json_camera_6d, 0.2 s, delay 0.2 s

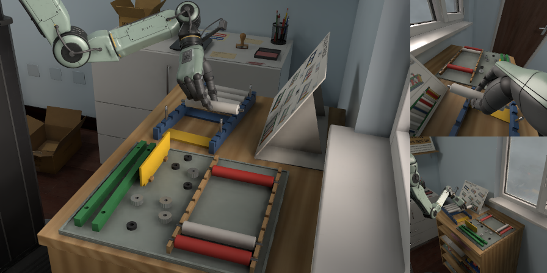R 16 -98 1270, 41 85 33, -37 48 -80, 10, tips 20 36 148, 21 76 150, 9 54 76, -14 52 67. Base. Camera 668, 4 -87 -49
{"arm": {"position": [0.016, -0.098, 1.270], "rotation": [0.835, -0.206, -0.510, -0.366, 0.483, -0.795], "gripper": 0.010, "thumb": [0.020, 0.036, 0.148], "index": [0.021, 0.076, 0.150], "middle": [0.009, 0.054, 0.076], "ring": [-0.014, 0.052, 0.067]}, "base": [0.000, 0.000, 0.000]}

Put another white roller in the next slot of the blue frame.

{"arm": {"position": [0.009, -0.135, 1.362], "rotation": [0.833, -0.190, -0.520, -0.381, 0.484, -0.788], "gripper": 0.000, "thumb": [0.022, 0.052, 0.144], "index": [0.023, 0.060, 0.145], "middle": [0.008, 0.054, 0.076], "ring": [-0.014, 0.052, 0.067]}, "base": [0.000, 0.000, 0.000]}
